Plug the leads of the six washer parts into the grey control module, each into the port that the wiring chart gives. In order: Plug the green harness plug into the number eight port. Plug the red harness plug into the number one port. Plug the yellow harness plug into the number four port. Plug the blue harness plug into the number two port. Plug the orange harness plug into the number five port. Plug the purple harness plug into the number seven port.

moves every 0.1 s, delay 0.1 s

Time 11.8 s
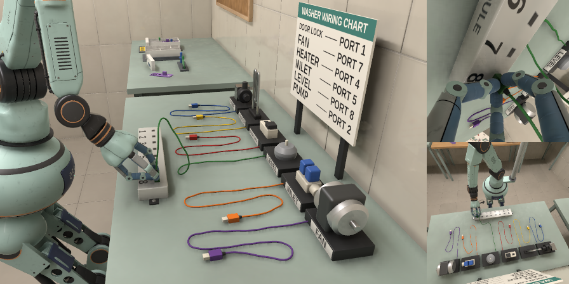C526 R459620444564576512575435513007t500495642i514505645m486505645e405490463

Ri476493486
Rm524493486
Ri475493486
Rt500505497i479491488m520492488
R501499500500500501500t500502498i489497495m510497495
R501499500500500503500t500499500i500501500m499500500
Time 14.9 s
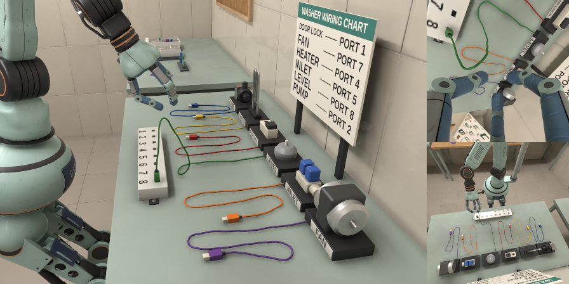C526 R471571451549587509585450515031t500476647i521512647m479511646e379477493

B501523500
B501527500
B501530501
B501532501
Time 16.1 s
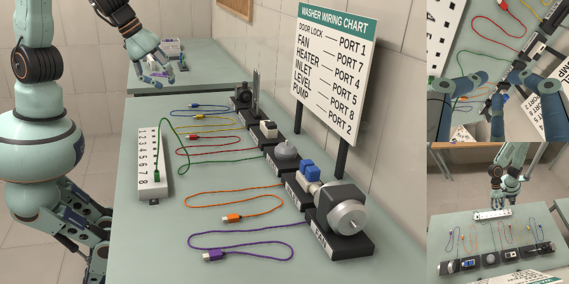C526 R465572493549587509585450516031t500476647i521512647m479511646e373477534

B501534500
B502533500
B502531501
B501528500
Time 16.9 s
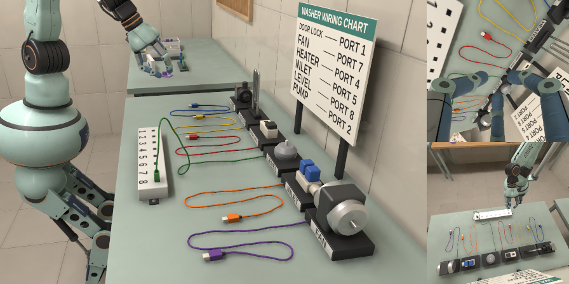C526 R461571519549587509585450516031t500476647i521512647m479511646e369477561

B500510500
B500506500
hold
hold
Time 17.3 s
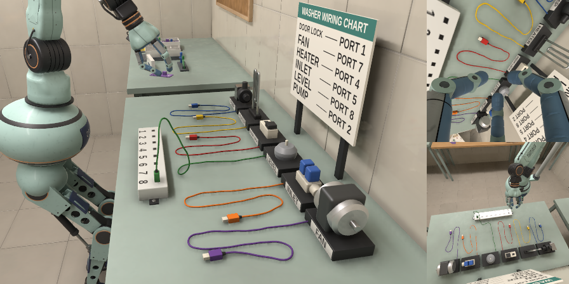C526 R461571523549587509585450516031t500476647i521512647m479511646e369477566

hold
hold
hold
R505502501499500505500
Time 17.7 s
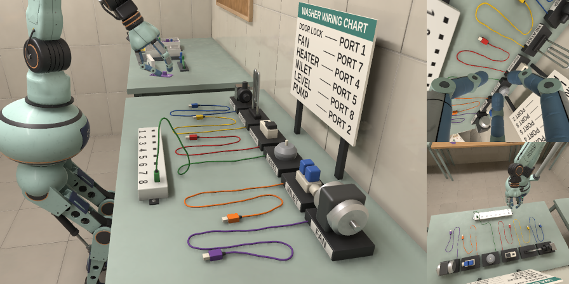C526 R461572522549587509585450516031t500476647i521512647m479511646e369477566

R510504501499501512500
R517506500498502519500
R521509500497502523500
R523513500496502525500
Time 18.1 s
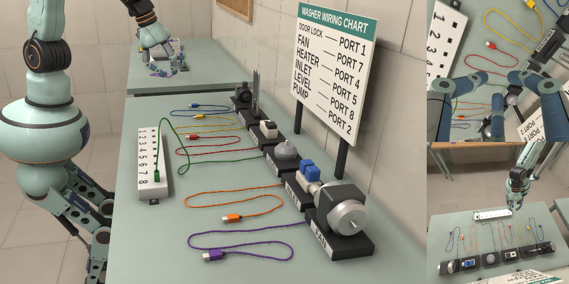C526 R466574523530595507594470515031t500476647i521512647m479511646e375478562

R523515500496502526500
R523519501496503526500
R523523501496503525500
R523529501496502525500
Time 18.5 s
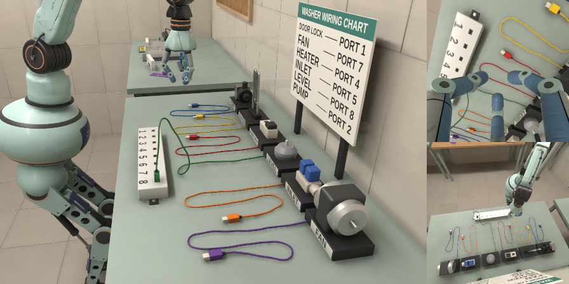C526 R474582523491600501599509513031t500476647i521512647m479512646e399488554

R523536501497502525500
R522546501497502525500
R521555501497502524500
R516555501498501519500
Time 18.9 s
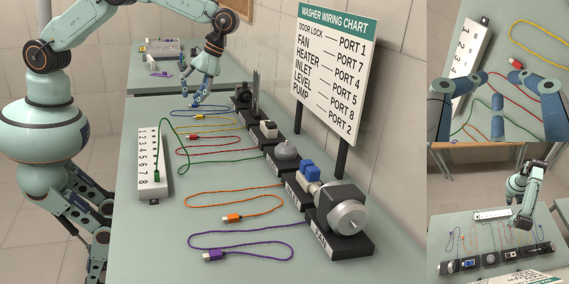C526 R483599523454589496588546509031t500476647i521512647m479512646e427514549

R510550502498501514500
R505538501499501508500
R503527500500500505500
R502513500
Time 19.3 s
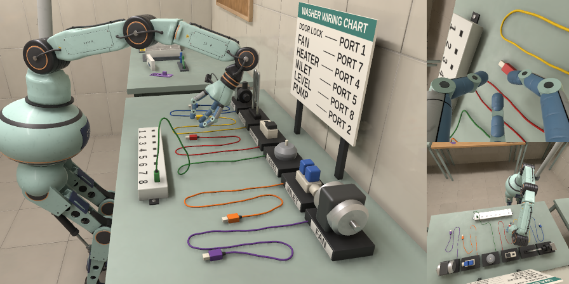C526 R486618524438578495578562506031t500476647i521512647m479512646e441547546

R501505500
hold
hold
R497506501500500502500
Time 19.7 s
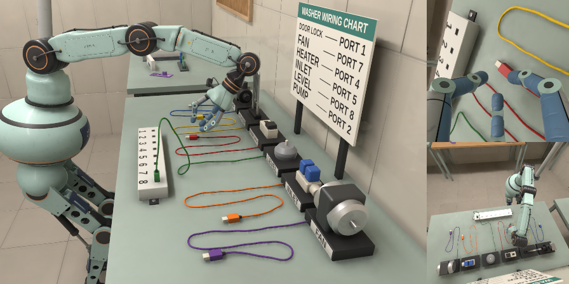C526 R486620524437578495577563506031t500476647i521512647m479512646e443552546

R494512502499500504500
R492514502499500505500
R492512502500500504500
R494513501
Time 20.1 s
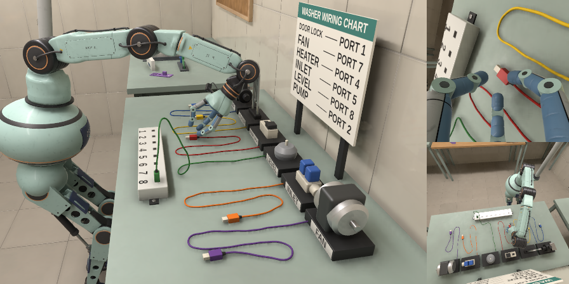C526 R484624525433574494574567506031t500476647i521512647m479512646e443555546

R496513501
R498511500
R499508500
R500504500
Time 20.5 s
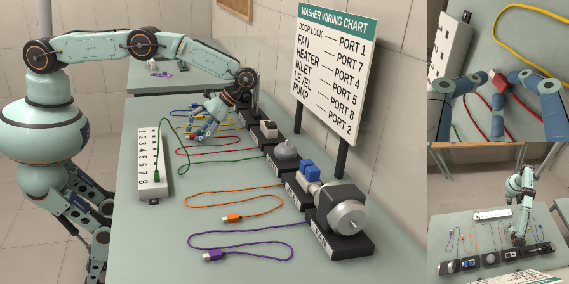C526 R482630525432573495573568506031t500476647i521512647m479512646e443556546

hold
Ri501502500m500501500
R500501500
Rt500505500i496499500m504499500
R500504500
R500506500t500505500
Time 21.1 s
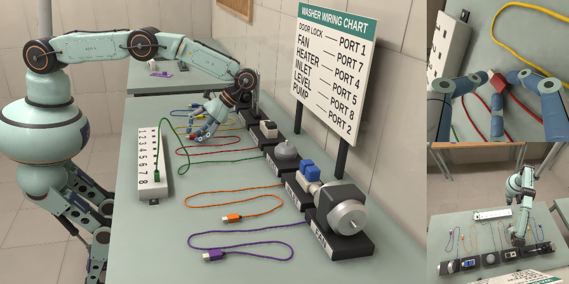C526 R482630525432573495573568506029t500477647i520510646m480510646e443556546

R500506500t500505500i497500501m504500501
Rt500505500i497501501m503501501
Rt500505500i497502501m504502501
Rt500505500i501505501m499505501
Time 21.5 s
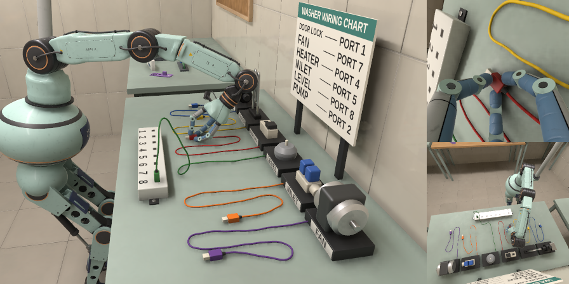C526 R482631525432573494573568506017t500484647i516505645m484505646e444558546

Rt500501500i500504501m501504501
Rt500503498i496502499m505501499
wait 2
R499499500t500502499m504502499
R499494500
R499483500t500501500i496501499m504501499
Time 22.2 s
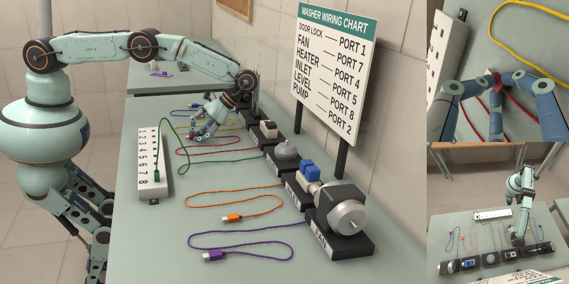C526 R482631525432573495573568506014t500487646i515506645m485506646e443557546

R500474500
R500481500
hold
hold
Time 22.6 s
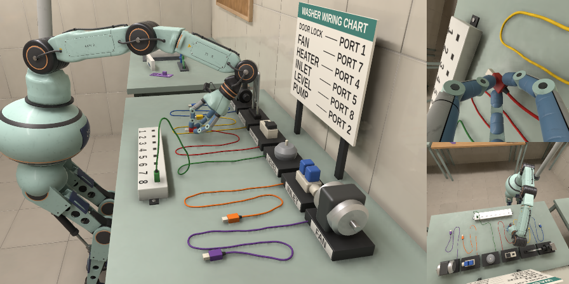C526 R482623525432574495573568506014t500488646i515507646m485507646e443552547

R495486499501500495500t500502499i494498498m506498498
R489471499501499489500t500508496i487494494m513494494
R482458499502499482500t500513492i480490488m521490488
R478456500503498477500t500513492i478490486m522490486
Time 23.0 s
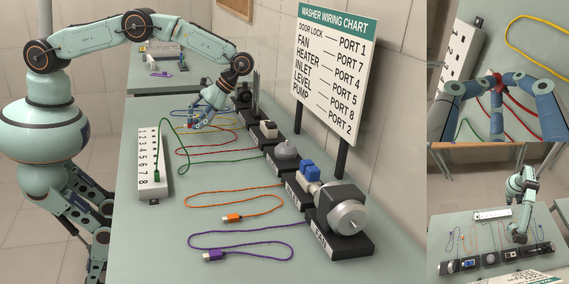C526 R480617525438579495578562507012t500490645i515506646m485506646e439537547

R476461500504498474500t500509494i478491486m522491486
R475473500504498474500t500507496i477492486m522491486
R476484500504499474500t500506497
R478493501504499474500m523492486
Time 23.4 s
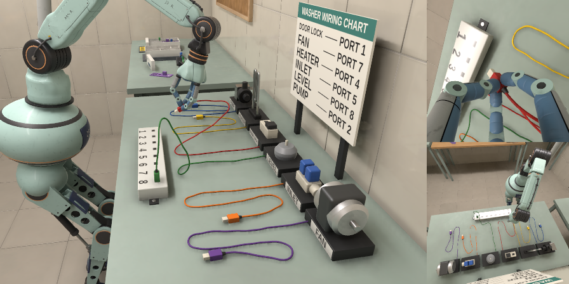C526 R472602525471596498595529512007t500495642i514505645m486505645e415501551

R478499501504498474500i477492486
R476501500504498474500
R474503499504498475500
R473505498504498475500
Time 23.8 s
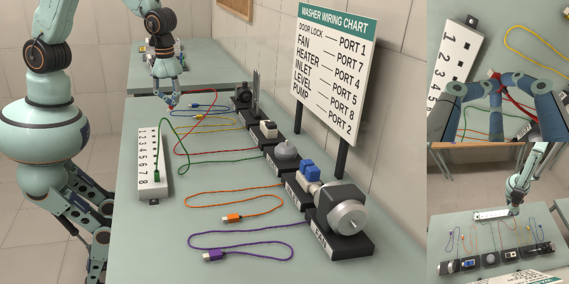C526 R463600525511599504598489514007t500495642i514505645m486505645e393485555

R474506496503499477500i476493486m524493486
R475507496503499479500
R477512496503498480500
R479519496502498481500t500505498i476493485m524494485
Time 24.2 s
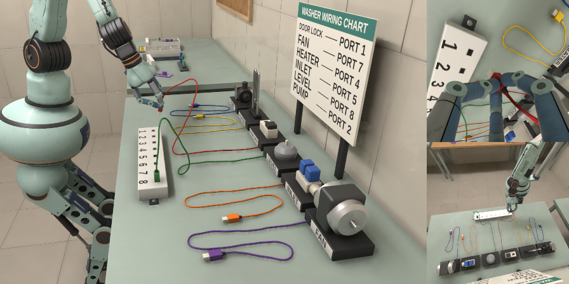C526 R452602524544589509588455514007t500495642i514505645m486505645e381480557

R484523495501499484500i475493485m525494485
R492522495500500491500
R497518497500500496500t500504498
R500509500
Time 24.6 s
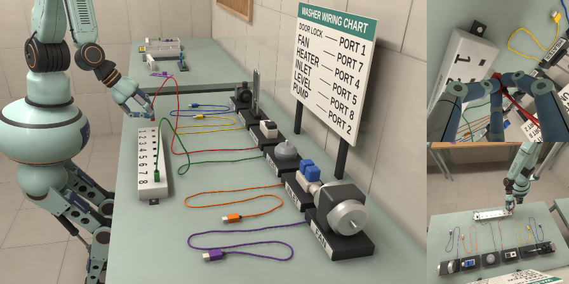C526 R445611522562578512576437513007t500495642i514505645m486505645e386483547

Ri475494485
R500500500
R500500500
Rt500503499m525494485
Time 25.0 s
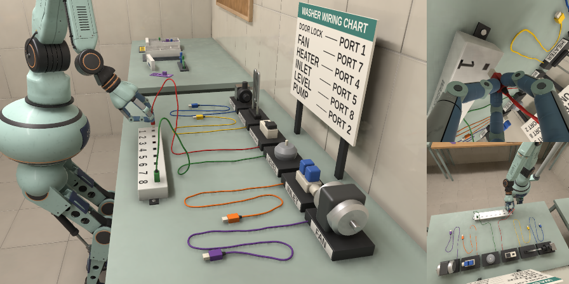C526 R445614522563577512576436514007t500495642i514505645m486505645e388485545

R500501500499500501500
R500503500499500503500
R500504500500500503500i474494485
R500505500t500502499
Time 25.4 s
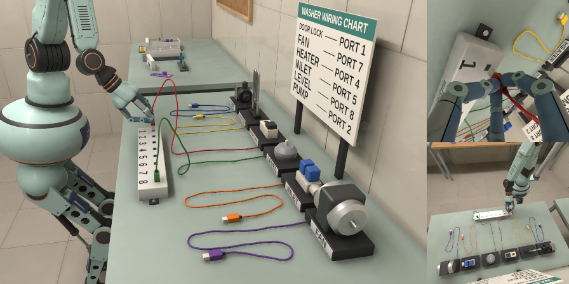C526 R445614522561579511577438514007t500495643i514505645m486505645e388485546

R500505500
R500504500i474494484m526495484
R500505500
R500506500t500501499
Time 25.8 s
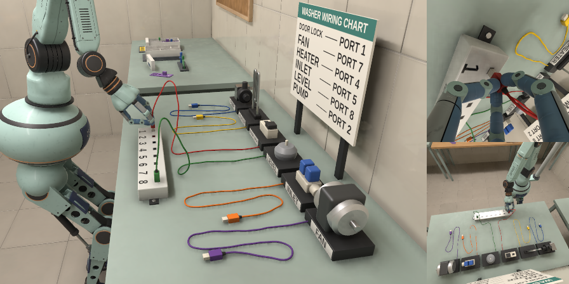C526 R445616522560579511578439514007t500495642i514505645m486505645e389486544

R500506500t500501500
R500506500i474494484
R501506500
R501507500
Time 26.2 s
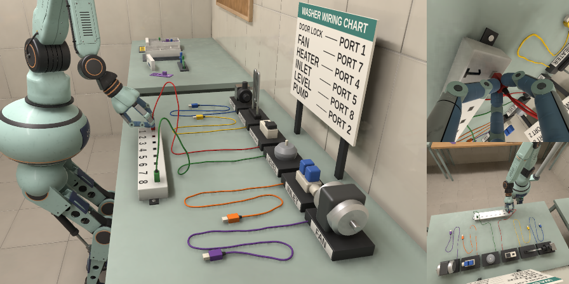C526 R445619522560579511578438514007t500495642i514506645m486506645e391487543

R500507500t500499501i474494484
R501508500
R501508500
R501507500
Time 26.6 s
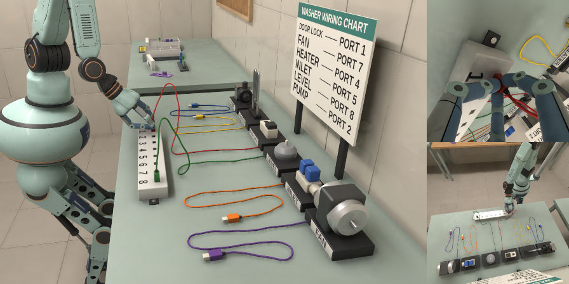C526 R444620522561579511577438514008t500495642i514507645m486507645e393488541

R501508500
R501500500500500500500t500508495i479489488m521488488
R501500500500500501500
Rm521489488
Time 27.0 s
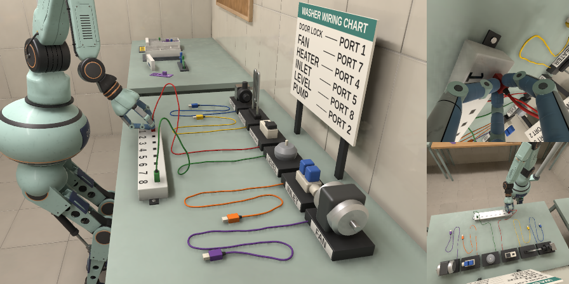C526 R444620522561578511577438514008t500495643i514506645m486506645e393488541

Rm521491487
Ri478491487
hold
Rm522491487
R501500499
R501498500
Rm522492487
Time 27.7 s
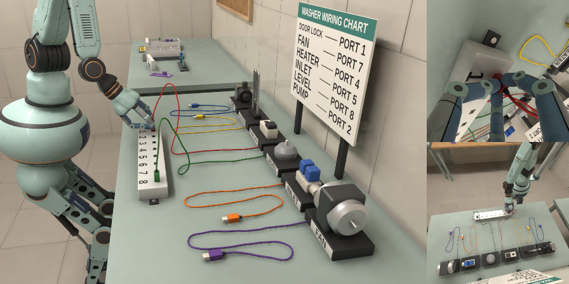C526 R444620522560579511578438514007t500495642i514506645m486506645e392488541

Ri477492487
Ri477493487
Rm522493487
Rt500507496i480492489m520492489
R500499499500500501500t500503498i490497496m510497496
R501498499499500503500t500499500i501500500m499500500
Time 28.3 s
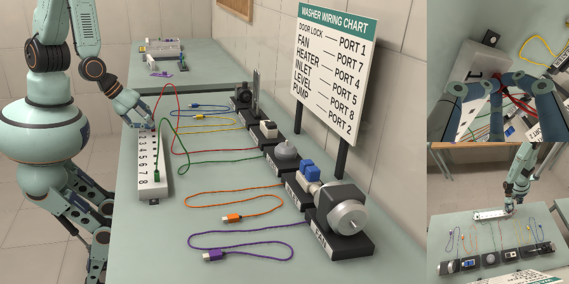C526 R445620522560579511578439514007t500495642i515505645m486505645e392488542

R500497500499500503500t500497500i502501500m498501500
R499496500499500503500t500496500i503503499m496503499
R497492499500500503500t500487502i506506500m493506500
R494486499500500503500t500487503i507508501m493507501
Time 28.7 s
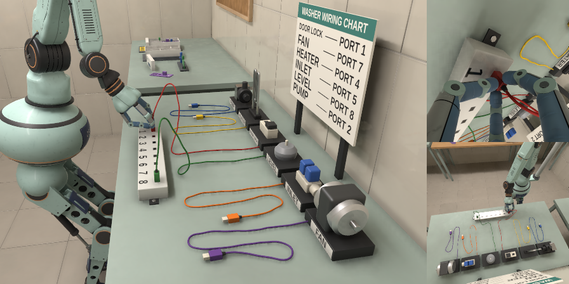C526 R444618522556582510581443515014t500491643i518507645m484507645e391486544

R492474503499500506500t500488503i503504501m497504501
R493461506498500511500i500502501
R494454507497499513500t500496501
R497453509497499514500
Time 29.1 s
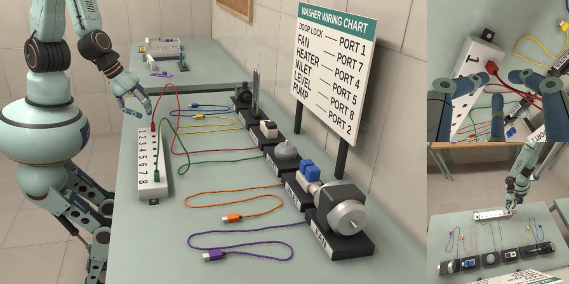C526 R441604523547588509586452516031t500478646i522512646m479512646e380480555

R500453510497500516500
R504450514496500518500
R511448522496499522500
R521452529495499524500
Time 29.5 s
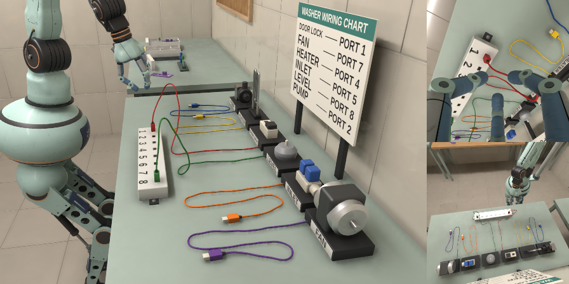C526 R442583529525597504595475519032t500476646i521512647m479512646e365476568

R535463536494500525500
R544480541495500523500
R550496544497500521500
R551512543497499519500
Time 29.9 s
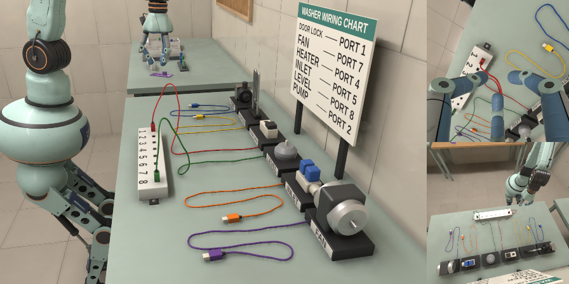C526 R457570544490599496597510520032t500476646i521512647m479512646e377479565

R548527539497499517500
R544539535498499515500
R539549530499499513500
R534556525499500511500
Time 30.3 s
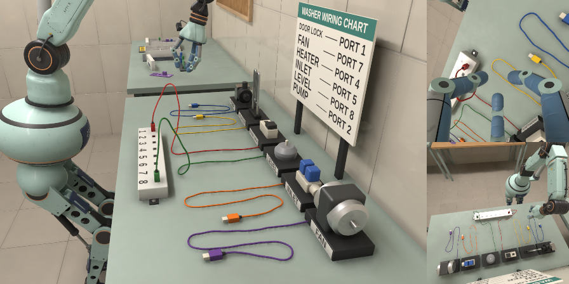C526 R476583560466594491592535520032t500476646i521512647m479512646e409494566

R529560520498500510500
R524559515499499508500
R519555511499499506500
R514545508500500504500
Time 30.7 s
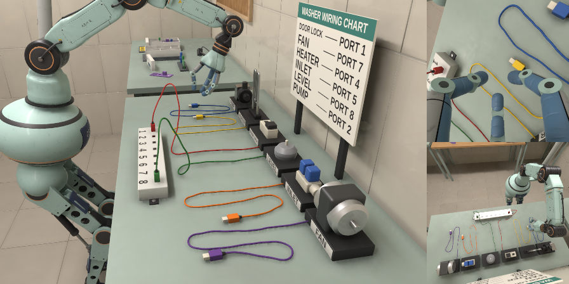C526 R487607568453588488585548519032t500476646i521512647m479512646e432520570

R509534506500500503500
R506522503500500502500
R502510502
hold
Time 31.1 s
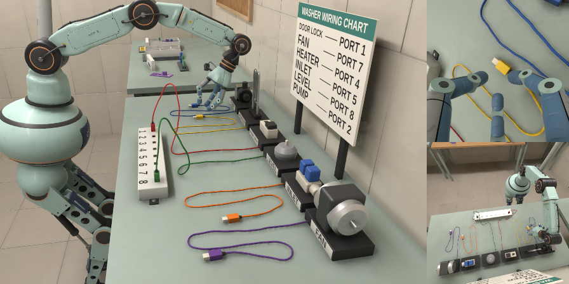C526 R490620570449585488583552519032t500476646i521512647m479512646e440536571

R500501500
hold
hold
R496506500500500502500
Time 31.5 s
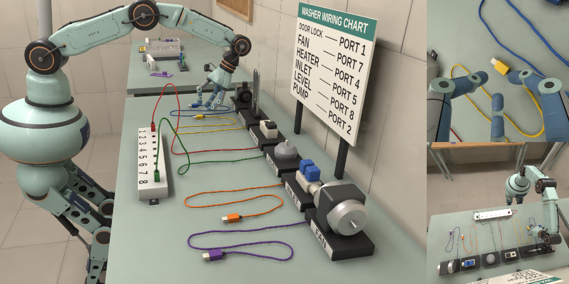C526 R490620570449585488583552519032t500476646i521512647m479512646e440536572

R492512500499500504500
R491515501499501505500
R491514501499501504500
R493514500
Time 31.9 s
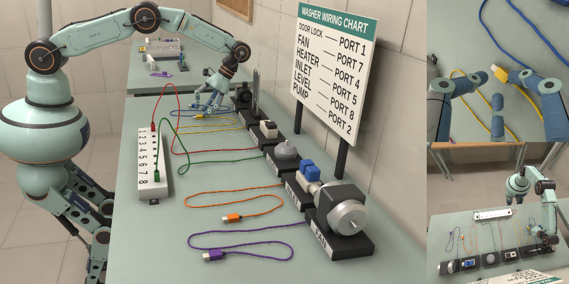C526 R487625570445582488580557518032t500476646i521512647m479512646e441539572

R495513500
R498511500
R500508500
hold
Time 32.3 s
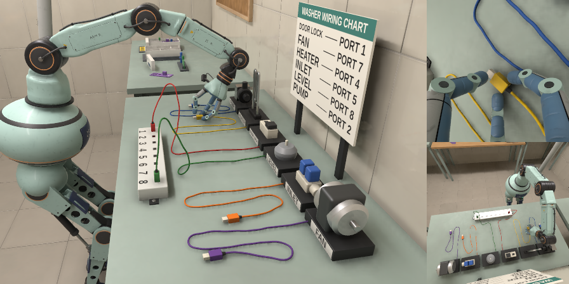C526 R485630570444582487580557518031t500476646i521510646m479511646e441540572

R499503499m500502501
Ri500503501
Ri500504501
Rt500504500i496501501m503500501
R500504500
Rt500504500i496500501m503500501
R499504500t500504500i496501501m504500501
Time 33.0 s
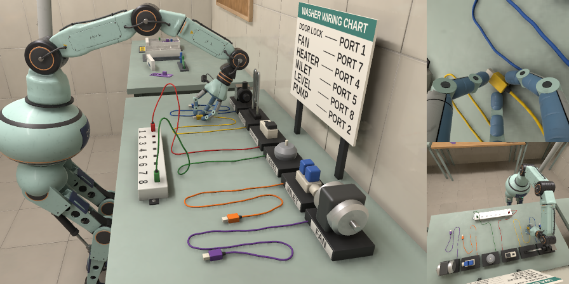C526 R485630570444582487580557518025t500479646i518508646m482508646e442541572

Rt500504500i496501501m504500501
Rt500504500i496501501m504501501
Rt500504501i501503501m499503501
R499504499t500504500
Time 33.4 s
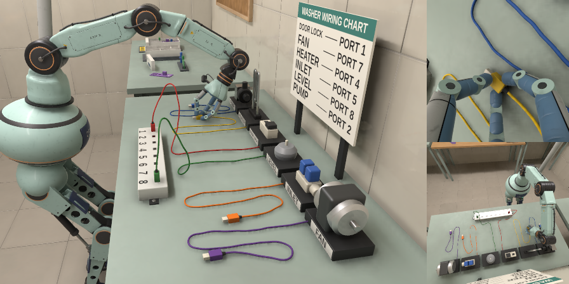C526 R486631570444582487580557518017t500483646i515506646m484506646e442541572

Rt500501500i499502500m502502500
Rt500502498i495500499m506500499
R499503500
R499499500
R499494500i495501499
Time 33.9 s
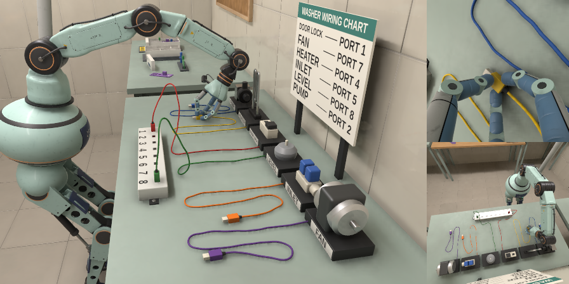C526 R485631570444582487580557518015t500485646i515505646m485505646e442541572

R499483500
R500474500
R500481500i495499498
hold
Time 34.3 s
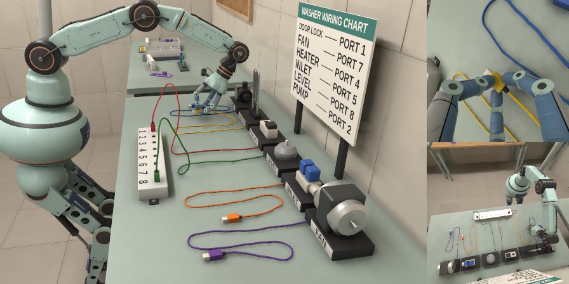C526 R485623570444582487580557518015t500487645i515507646m485507647e440537572

hold
R500500500
R499498498t500502499i493498497m507498497
R498489492500500498500t500508497i486494493m514494493
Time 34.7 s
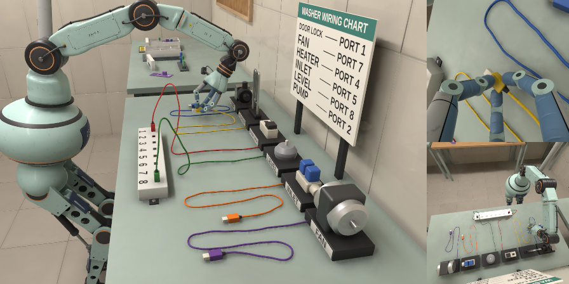C526 R485623570444582487580557518015t500487645i515506646m485506647e440536572

R497477485501500494500t500511495i481491490m519491489
R494462475502500491500t500510495i480492489m520491488
R492451467503500488500i479492488m521492488
R490449462503500486500i478492487m522492487
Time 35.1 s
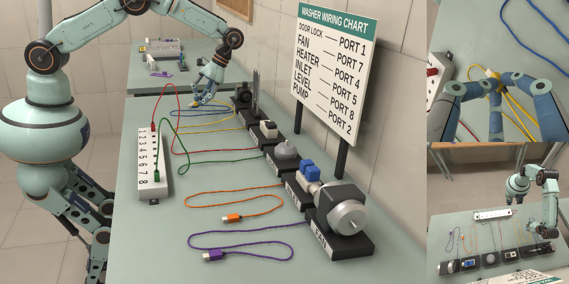C526 R484610561453588489586548519008t500493643i514504646m486504646e434524568

R487451461502500486500t500506496i477492486m523492486
R484453458502501485500t500507496i476492485m524492485
R482457457503501484500
R479460454504500483500t500506497m525493485
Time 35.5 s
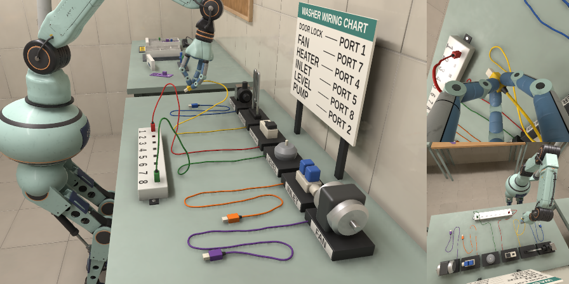C526 R479590544474596494594527519007t500494642i514504646m486504646e416500561

R475465451503500483500
R472473451503500483500
R469480450503500482500i475493485
R465488448503500481500
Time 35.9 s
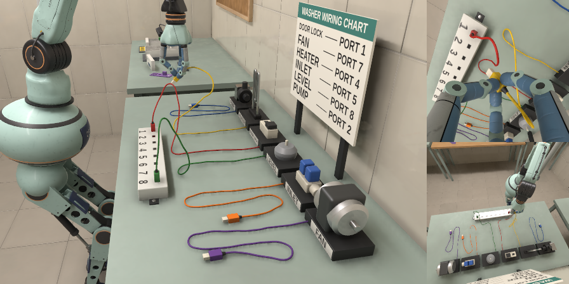C526 R469576522501600500598499520007t500494642i514504646m486504646e394486557

R463496449504500481500t500505497m526493484
R462504449504500479500m526494484
R464512450504500478500
R470525457504500478500t500504498i474493484
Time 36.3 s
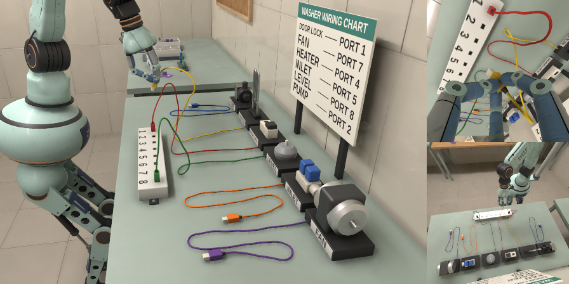C526 R453575500532595506593468518007t500494642i514504646m486505646e379480556

R477540465504500478500
R489552480503501481500i474494484m526494484
R500559492502501484500
R508556500501500489500t500503499
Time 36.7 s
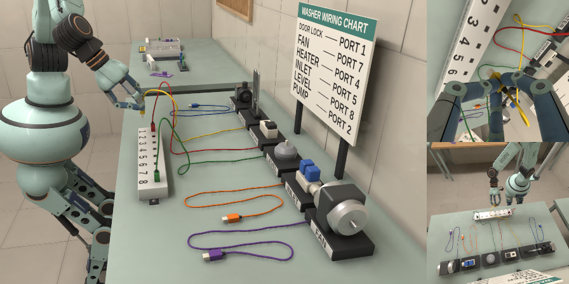C526 R445593487559580511579440514007t500494642i514505646m486505646e380482543

R511547502501500493500i475494485m526495485
R511534503500500496500i474494485
R510523503i474494484m526495484
R506511503t500502499
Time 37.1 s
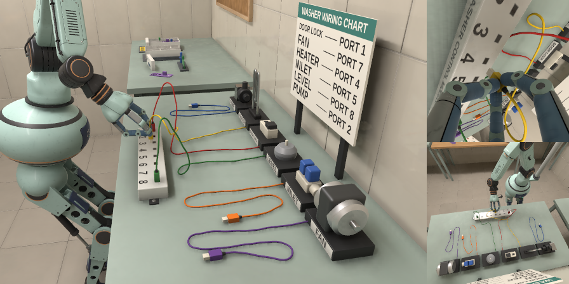C526 R449611488566574511573433513007t500494642i514505646m486505646e389491528

hold
R501500501
hold
Rt500501500m527496484
Ri473495484
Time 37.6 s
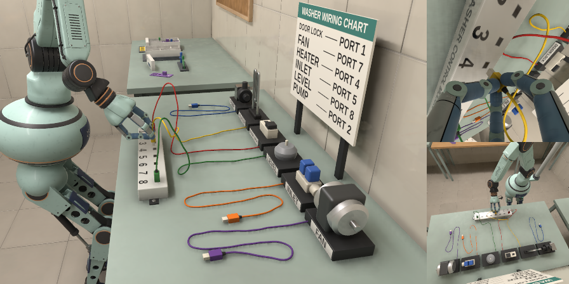C526 R450613488566574511573433513007t500494642i514505646m486505646e391493527

R501501500
R502503501
R502505501t500501500
R501505501
